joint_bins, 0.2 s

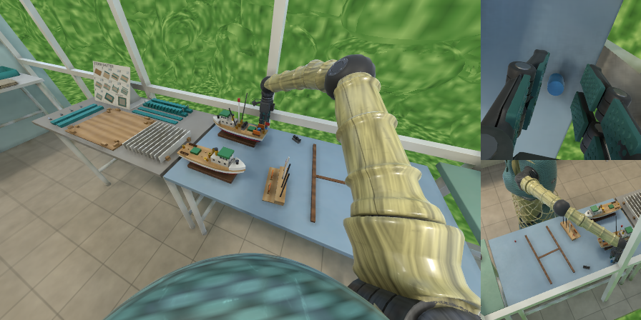R joints 111 20 30 55 -39 -66 -44, 989 -308 854, 0 0 -100, 83 -55 0, 35. Torso joints 557. Base. Camera 131 -14 1408, 70 -12 -71, -16 -99 0

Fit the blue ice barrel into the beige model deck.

125 128 127 128 128 131 128 79 128 128 128 128
